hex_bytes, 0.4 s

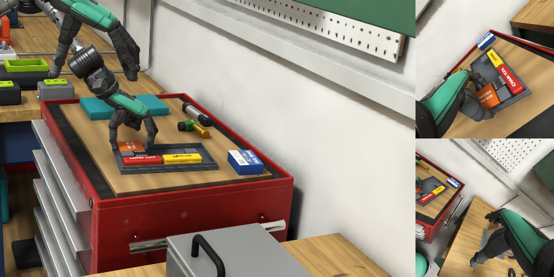R -164 253 939, 0 100 0, 96 0 28, 96, tips 15 -12 123, 21 106 124, 4 106 125, -13 107 122, -28 104 102. L -139 526 1319, -1 100 1, -96 0 -28, 56, tips 15 -11 124, 24 -82 126, 6 -82 125, -11 -42 56, -22 -41 51. Base. Camera 570, 3 35 94, 100 -8 0

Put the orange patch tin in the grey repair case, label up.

8008008008008008000008008008008008008008008008008008008008008008008008008008008008004EE7FF8348008017B98038017BC80180380A8327FD80E816800800800
